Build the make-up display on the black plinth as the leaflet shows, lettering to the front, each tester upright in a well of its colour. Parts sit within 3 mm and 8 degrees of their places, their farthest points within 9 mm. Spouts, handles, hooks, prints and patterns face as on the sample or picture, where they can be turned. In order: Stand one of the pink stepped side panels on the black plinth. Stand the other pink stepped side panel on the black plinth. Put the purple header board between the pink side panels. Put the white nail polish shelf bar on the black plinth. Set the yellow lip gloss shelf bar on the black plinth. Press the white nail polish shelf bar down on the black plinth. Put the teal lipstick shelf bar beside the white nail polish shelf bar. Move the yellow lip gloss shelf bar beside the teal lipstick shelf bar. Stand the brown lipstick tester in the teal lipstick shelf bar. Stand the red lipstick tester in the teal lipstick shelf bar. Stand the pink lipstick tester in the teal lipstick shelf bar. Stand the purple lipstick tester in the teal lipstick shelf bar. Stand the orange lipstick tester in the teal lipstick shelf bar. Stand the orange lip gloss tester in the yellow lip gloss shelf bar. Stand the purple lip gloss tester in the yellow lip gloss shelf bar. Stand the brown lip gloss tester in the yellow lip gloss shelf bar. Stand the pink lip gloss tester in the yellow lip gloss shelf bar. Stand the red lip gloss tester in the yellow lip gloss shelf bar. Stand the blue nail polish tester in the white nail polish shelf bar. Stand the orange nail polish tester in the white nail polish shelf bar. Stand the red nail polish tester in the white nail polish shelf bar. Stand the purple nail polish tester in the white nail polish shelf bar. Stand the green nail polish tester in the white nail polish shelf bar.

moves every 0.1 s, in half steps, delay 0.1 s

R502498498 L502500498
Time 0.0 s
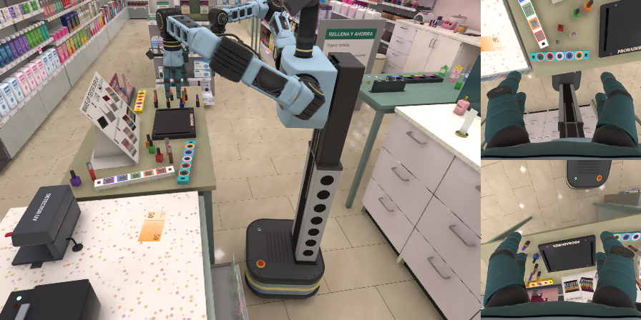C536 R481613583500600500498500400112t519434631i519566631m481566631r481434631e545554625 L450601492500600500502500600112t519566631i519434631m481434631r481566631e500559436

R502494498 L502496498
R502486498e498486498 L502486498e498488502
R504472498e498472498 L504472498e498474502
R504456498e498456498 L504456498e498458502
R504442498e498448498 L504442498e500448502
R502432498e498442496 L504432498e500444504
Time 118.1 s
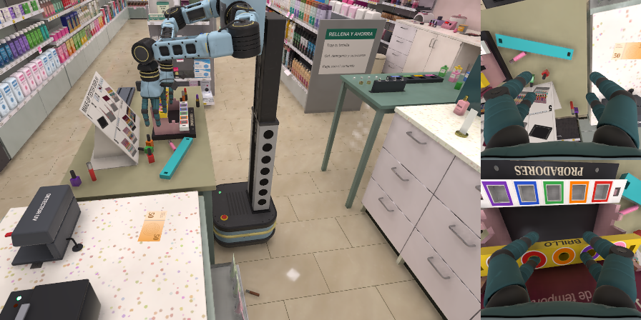C536 R419648572495599484517485403063t519460631i519540631m481540631r481461631e421572655 L433621474500600500500500400083t519550631i519450631m481451631r481550631e509555472

R502508502r500538490
R502506500
hold
hold
hold
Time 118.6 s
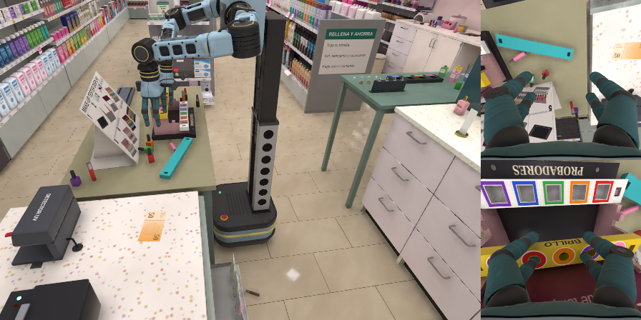C536 R418649572495598483516484403063t519460631i519540631m481540631r481461631e421573655 L433621474500600500500500400083t519550631i519450631m481451631r481550631e509555472

R504500498t500494500i500506500m500474495r500533493
R504500496m500476496r500531494
R504500494m500477496r500530495
Rm500478497r500529495e500498494
R504498494m500480497r500528496
Rm500481497r500527496
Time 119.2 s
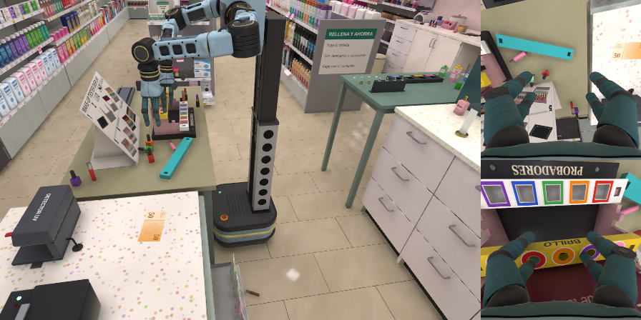C536 R418649572495598483516484403075t519455631i519545631m481539631r481460631e421573655 L433621474500600500500500400083t519550631i519450631m481451631r481550631e509555472

R504500494502498502500m500483498r500526496
R504502494506498502500m500485498
R504502494516498503500m500486499r500525497
R506504494522500505500m500488499r500524497
R506506494524500505500m500489499r500523497
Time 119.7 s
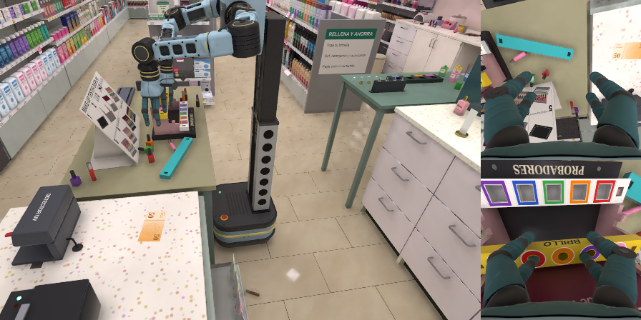C536 R419649571494599487517488402075t519455631i519545631m481538631r481459632e421572652 L433620474500600500500500400083t519550631i519450631m481451631r481550631e509555472

R506508496522498503500t500505500i500495500m500491500r500513499
R504508498516498501500m500498501r500502499
Rm500500501r500499499
Ri500496500m500494501r500505499
R502510504t500507499i500489499m500487499r500515499
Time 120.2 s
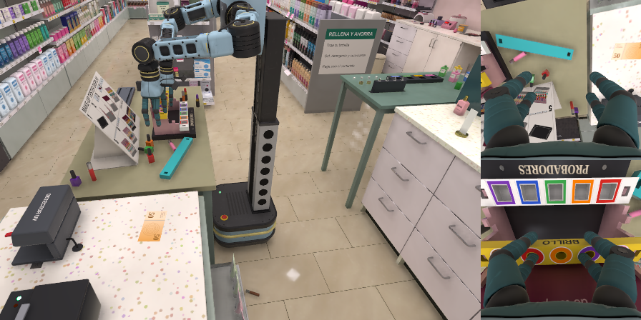C536 R419649570492600495517497401066t519459631i519541631m481536630r481455631e422571646 L433621474500600500500500400083t519550631i519450631m481451631r481550631e509555472

R502510508t500501500i500499500m500506502r500507500
Rm500507502r500508500
Rm500508502r500509500
R502512506m500508502
R502512506r500508500
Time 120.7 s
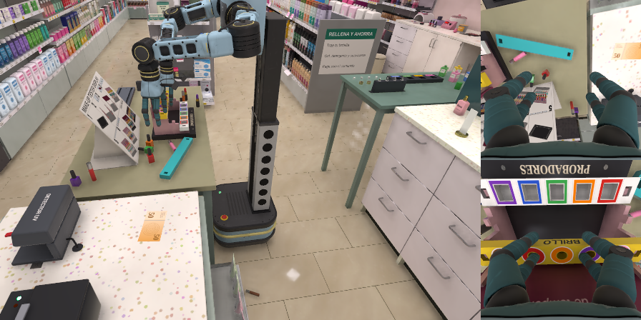C536 R419649571492600496517497401063t519461631i519539631m481538630r481457631e422571647 L433621474500600500500500400083t519550631i519450631m481451631r481550631e509555472

R502512508m500507502r500508500
R502512510m500507502
R502512510r500507499
hold
hold
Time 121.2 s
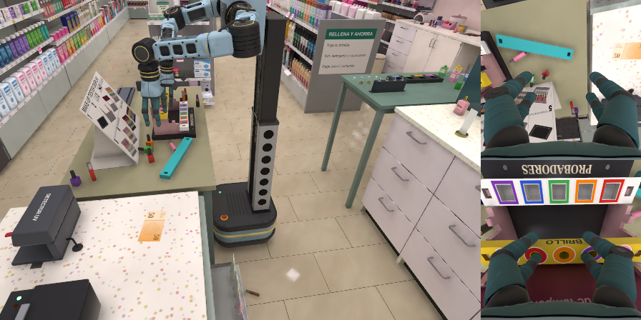C536 R418648572491600495517497402063t519460631i519539631m481542631r481462631e422571648 L433621474500600500500500400083t519550631i519450631m481451631r481550631e509555472

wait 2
Rm500503502r500503500
Rm500502502
Rr500502501
Rm500502501
Rm500502501r500501501
Rm500501501r500501500
R502510506t500491500i500509500m500510500r500492500
R502502506m500512500r500490500
R502494504t500493500m500513500r500489500
R504486500m500513500r500494500
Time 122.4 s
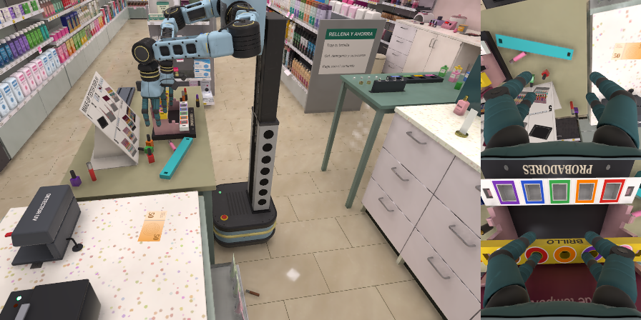C536 R418648572492600496517497401074t519454631i519545631m481543632r481457632e421571648 L433621474500600500500500400083t519550631i519450631m481451631r481550631e509555472

R504484496m500511499r500494499
R506486494m500501499r500495499
R506492494m500495500r500499500
R504496496m500494500
Rm500495500r500501500
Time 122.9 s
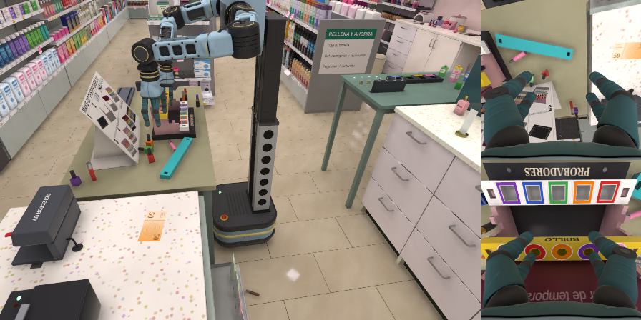C536 R419646571492600498517499402080t519452631i519548631m481553631r481451631e421570646 L433621474500600500500500400083t519550631i519450631m481451631r481550631e509555472

Rr500501500
hold
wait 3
R502500506
R500500506
hold
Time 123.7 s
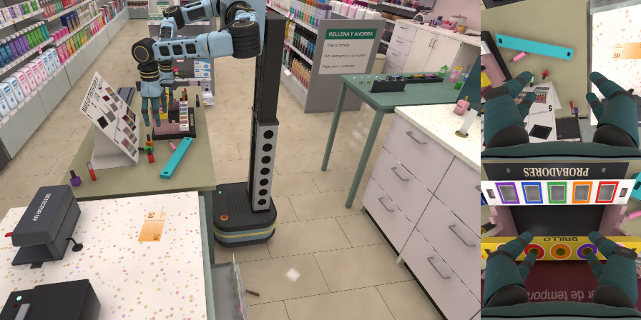C536 R419646571492600498517499402080t519452631i519548631m481548631r481452631e422570646 L433621474500600500500500400083t519550631i519450631m481451631r481550631e509555472

hold
R502500504
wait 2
R502508502e500496494
R500516502e502502490
R500522500
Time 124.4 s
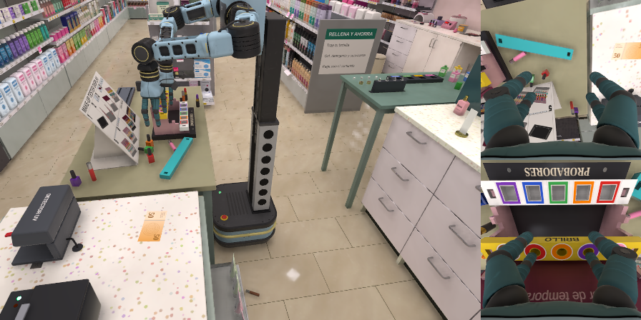C536 R419646571492600498517499402080t519452631i519548631m481548631r481452631e421570646 L433621474500600500500500400083t519550631i519450631m481451631r481550631e509555472

R500522502
R502516502
R502510502t500505500i500496500m500495500r500504500
Rr500504500
R502502502t500505500i500496500r500504500
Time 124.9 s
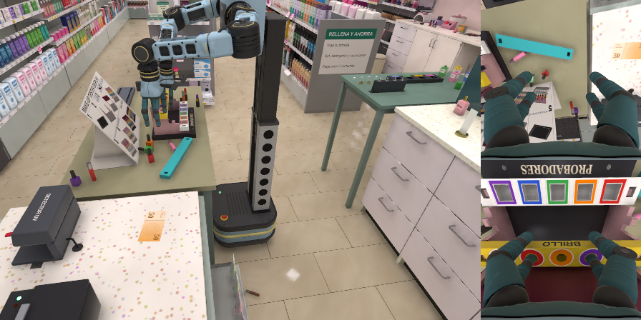C536 R419650571492600498517500402079t519453631i519548631m481548631r481452631e422571645 L433621474500600500500500400083t519550631i519450631m481451631r481550631e509555472

R502502504t500505500i500495500m500501500r500505500
Rt500504500i500495500m500501500r500499500
Rr500499500
Rt500503500i500495500m500492500r500507500
Rt500514498i500479497m500475498r500525498
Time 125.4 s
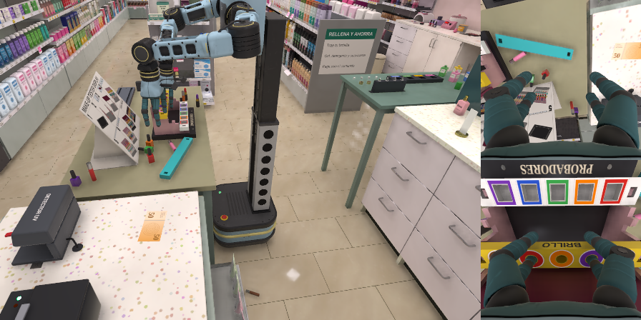C536 R419651571492600498517499402065t519460631i519541631m481547631r481454631e422572645 L433621474500600500500500400083t519550631i519450631m481451631r481550631e509555472

R502498502t500526494i500462490m500457491r500543490
R502496504t500526493i500461487m500453488r500546487
R502494506t500488502i500514502m500493500r500505500
R500494508i500528506m500493500r500505500
R500494510m500491500r500506500
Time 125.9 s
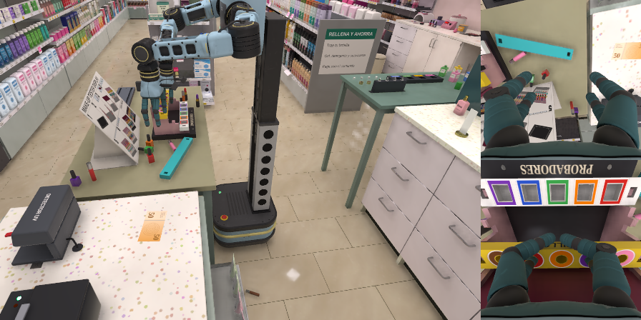C536 R419651571492600498517499402009t519483627i519508624m481545631r481457631e422572645 L433621474500600500500500400083t519550631i519450631m481451631r481550631e509555472

R500496512m500489500r500508500
R500496512m500487500
Rm500485500r500509500
R500498510m500483499r500509499
Rm500481499
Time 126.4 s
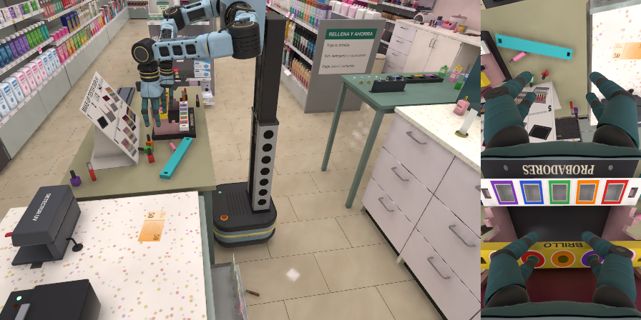C536 R418650572492600498518500402061t519461631i519538631m481548631r481459631e422571646 L433621474500600500500500400083t519550631i519450631m481451631r481550631e509555472

Rm500479499r500509499
Rm500477498
Rm500475498
Rm500473498r500509500
Rm500472497
Rm500471497r500510500
Rm500469496
Rm500468495r500511499 L502492510500504500500t500488500i500512500m500511500r500489500
Rm500467495r500512499 L505484518502508502500
Rm500466494 L507484538506518504500t500488500i500512500m500511500r500489500
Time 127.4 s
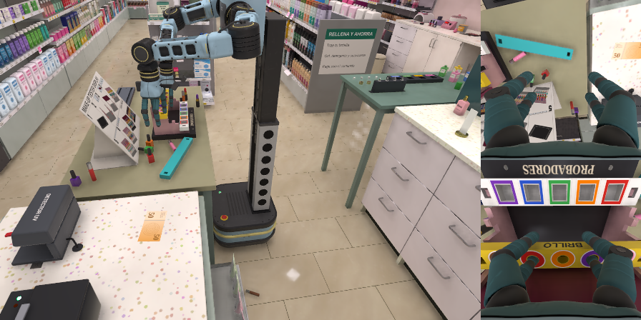C536 R418650572492600498518500402061t519461631i519539631m481547631r481458631e422571647 L433620474500600500499500400073t519544631i519455631m481455631r481546632e509555472

Rm500464494r500513499 L510494562510528506500t500488500i500512500m500511500r500489500
Rm500463493r500514499 L513510584512538506500t500488500i500512500m500511500r500489500
Rm500462493 L515524598514542508500t500488500i500512500m500512500r500488500
Rm500461492r500515499 L516534604514546510500t500488500i500512500m500512500r500488500
Rm500460492 L518542605514546512500t500488500i500512500m500513500r500487500
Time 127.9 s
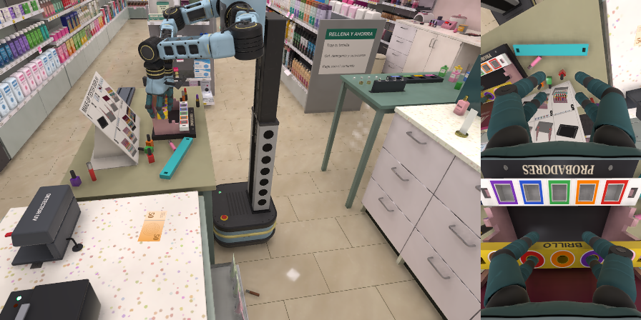C536 R419650572493600498518500402061t519461631i519539631m481546631r481458631e422571646 L435622487497600508477507403038t519526631i519472631m481471632r481530632e511555472

Rm500459491r500516499 L518544603514546514500t500495500i500511500m500512500r500487500
Rm500458491 L518546603514546514500t500495500i500506500m500506500r500494500
Rm500457491r500517499 L518546603514546514500t500499499i500502499m500502499r500498499
L516548604515548516500t500494499i500506498m500507498r500494498
Rm500456490r500518498 L516548604515548518500t500499500i500501500m500502500r500498500
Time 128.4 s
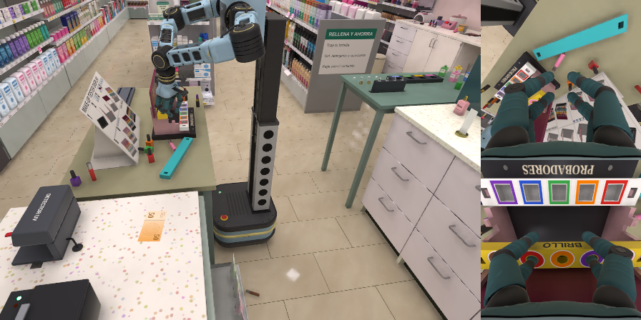C536 R419650571493600498518500402061t519461631i519539631m481546631r481458631e422571646 L438631507493598519446512417018t519517631i519483631m481482631r481518631e511556472

Rm500455490r500519498 L516548604513546518500t500495499i500508498m500508498r500491498
Rr500520498 L516548604513546520500t500501501i500499501m500499501r500500501
Rm500454489r500521498 L518548603513544520500
L518548603513544522500i500497501m500497501r500503501e456514504
Rr500522498 L518548603511544524500t500501500
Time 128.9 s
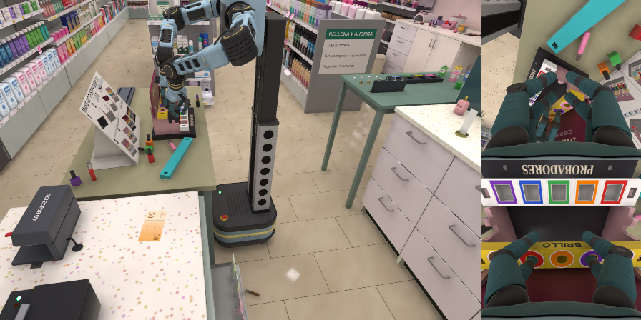C536 R419650571493600498518499402061t519461631i519539631m481545631r481457631e422571646 L440642528489594531421510440013t519515631i519485631m481486631r481514631e505559472

Rr500523497 L516550602511544524500
L515552600509544526500
Rr500524497 L515554596509542526500
Rr500525497 L515558592509540526500
L513556576509534522500
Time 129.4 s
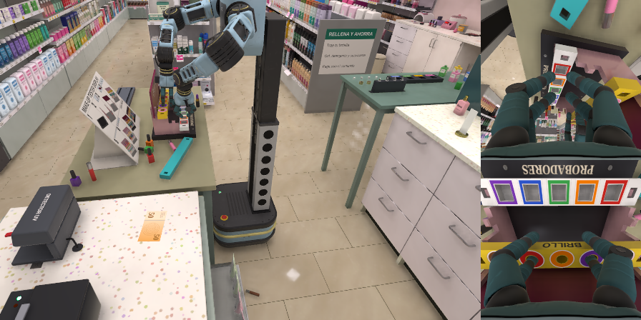C536 R419650571493600498518499402061t519461631i519539631m481545631r481458631e422571646 L443652547485590542406499467015t519515631i519484631m481485631r481516631e494563474

Rr500526496 L510548556507528518500
L507536534504518514500
Rr500527496
L504508510500504504500
Rr500528496
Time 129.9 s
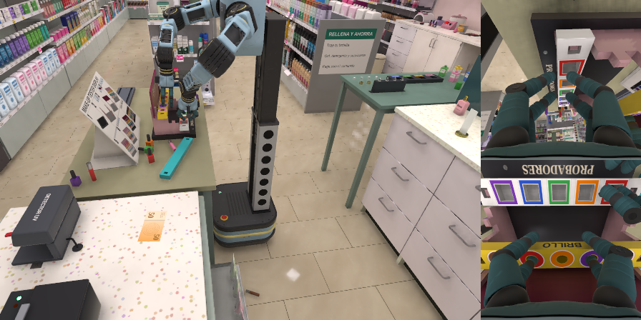C536 R419650571493600498518499402061t519461631i519539631m481545631r481458631e422571646 L444660556482586548402490482015t519515631i519484631m481484631r481516631e488569477

Rr500529495
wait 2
Rr500530495
L502498508
Rr500531495
Rr500531494
Rr500532494 L502500508
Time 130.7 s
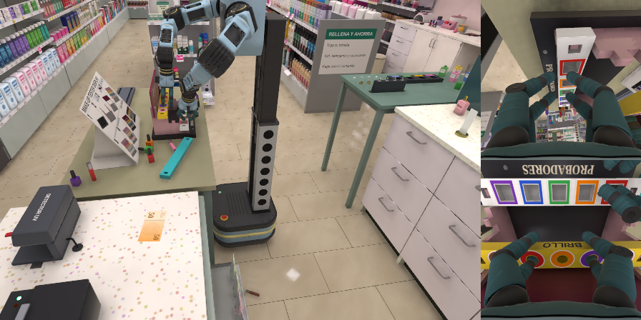C536 R419650572493600498518499402061t519461631i519539631m481546631r481458631e422571646 L444660556482586548402490482015t519515631i519484631m481484631r481516631e487570477

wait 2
Rr500533493
hold
Rr500534493 L502508506e490498502
L502516508
L502522508
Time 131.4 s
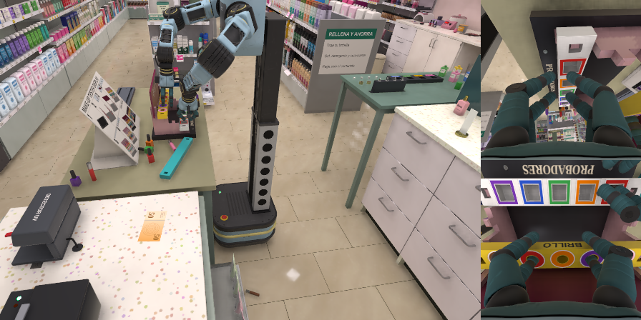C536 R419650572492600498518499402061t519461631i519539631m481546631r481459631e422571646 L444661556482586548402490482015t519515631i519484631m481484631r481516631e487570477

Rr500535493 L500522506
Rr500535492 L502520504
L502514504t500495500i500505500m500505500r500494500
Rr500535492 L502508504
L502504506t500495500m500505500
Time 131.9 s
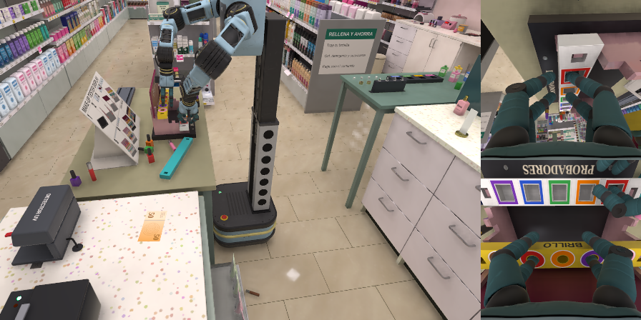C536 R418650572492600498518499402061t519461631i519539631m481546631r481459631e422571646 L444665557482586548402490482013t519515631i519485631m481485631r481515631e485572478

Rr500536492 Lt499500500i500505500m500506500r500494500
Rr500536491 Lt500501500i500505500m500505500r500494500
Li500500499m500506500
Rr500537491 Lt500493497i500509496m500508496r500492496
Lt500480490i500526485m500525484r500475484
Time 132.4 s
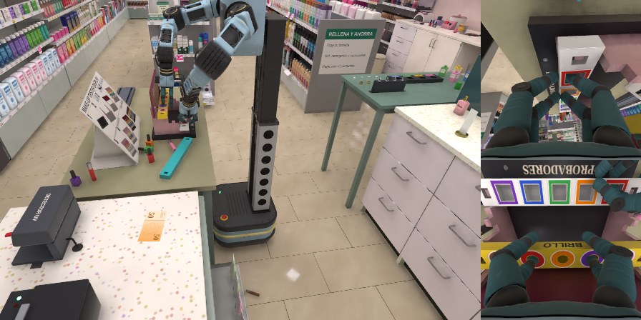C536 R419650572492600498518499402061t519461631i519539631m481546631r481459631e422571646 L444666557482586548402490482006t518513631i519490631m481492632r481507632e485572478

Lt500471482i500539471m500537469r500463468
Lt500472482i500539469m500537468r500463468
Rr500538491 Lt500477487i500532477m500530477r500469476
Rr500538490 Lt500483492i500525485m500523485r500477485
Lt500486494i500520489m500519489r500481489
Rr500538490
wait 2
Rr500539490 L502496504
hold
L502494504
L502492504
L502492504
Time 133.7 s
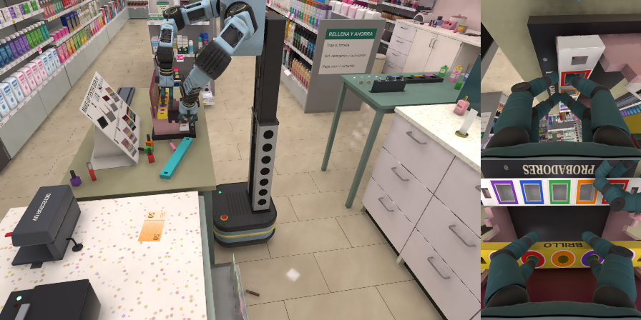C536 R418650572492600498518500402061t519461631i519539631m481546631r481459631e422571647 L444666557482586548402490482002t518510630i519492630m481495630r481505630e485572478

L502492504
hold
hold
L502496504
Rr500540490
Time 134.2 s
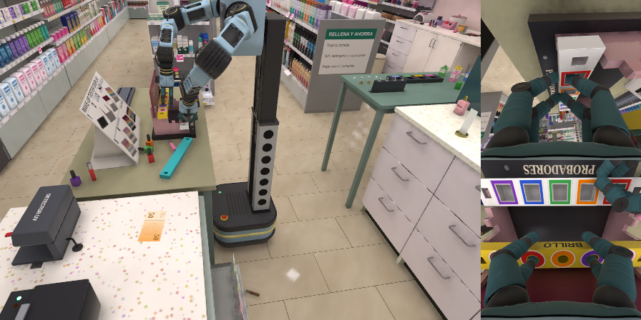C536 R418650572492600498518499402061t519461631i519539631m481547631r481460631e422571647 L444665557482586548402490482002t518510630i519492630m481495630r481505630e485572478

Rr500540490
Rr500540489
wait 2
R500498508
R500498510
R500498512
R500498514
Rr500540489
Lt500484492i500523487m500522487r500478486
Lt500481490i500527483m500526483r500474482
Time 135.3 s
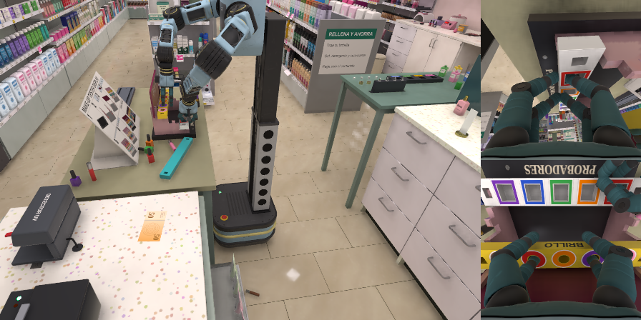C536 R418650573493600498518499402061t519461631i519539631m481548631r481461631e422571647 L444665557482586548402490482002t518510630i519492630m481495630r481505630e485572478

Lt500478488i500531479m500529479r500470478
Lt500479488i500530480m500528480r500471479
Lt500478488i500531479m500529479
Rr500538489 Lt500476486i500534475m500533475r500467475
Lt500473483i500538470m500536470r500464470
Lt500471481i500540466m500538466r500462465
hold
R500498508 L502500504
R500500506 L502502504
R502500504r500537490 L502506504
L502506504
R502500502 L502506504t500484492i500524486m500523486r500478486
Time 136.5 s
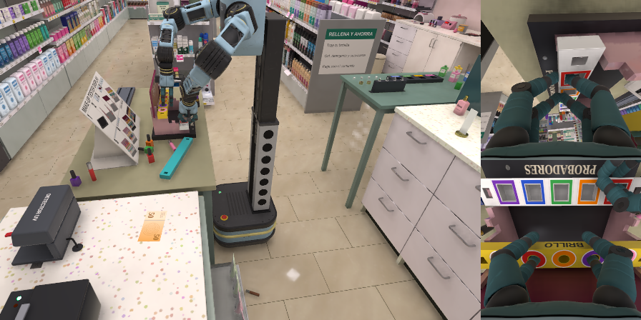C536 R418650573492600498518499402061t519461631i519539631m481548631r481461631e422571647 L444665557483586548402490482001t518509630i519492630m481495630r481504630e485572478

L502502504t500500501i500500501m500501500r500500501
Lt500502500i500498500m500498500r500502500
R502500504 Lt500504500i500496500m500496500r500504500
Rr500537490 Lt500503499i500497499m500496499r500503499
L502498504
